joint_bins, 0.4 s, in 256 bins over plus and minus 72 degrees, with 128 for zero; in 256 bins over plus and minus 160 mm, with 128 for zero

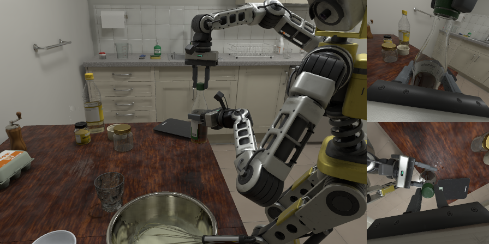R joints 123 -14 -118 60 -43 80 136, 441 115 1041, 0 0 -100, 96 26 0, 30. L joints 12 42 -50 131 -31 -53 -114, 452 112 921, 95 -24 -18, -25 -97 0, 64. Torso joints 385. Camera -11 911 1261, 51 -77 -38, -83 -56 1

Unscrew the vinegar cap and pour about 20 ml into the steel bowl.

128 128 128 128 128 128 128 0 128 128 128 128 128 128 128 126 128
